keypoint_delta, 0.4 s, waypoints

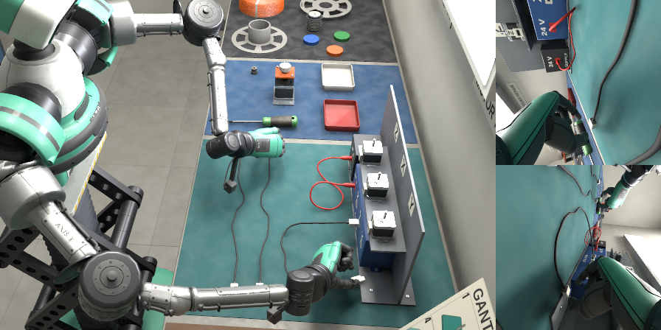R 216 943 667, 80 59 14, -16 -1 99, 15, tips 15 26 124, 15 68 125, 6 44 74, -10 40 66, -22 39 60. L 53 942 1078, 7 59 81, -100 1 8, 14, tips 15 -26 124, 15 -67 125, 7 -44 75, -10 -40 66, -21 -39 60. Base. Camera 1840, 0 68 73, 100 0 0

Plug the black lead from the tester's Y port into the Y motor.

R502519496499501514498500504t500500500i500500500m500500500r500500500l500500500 L500500500t500501500i500500500m500500500r500500500l500500500 B500500500
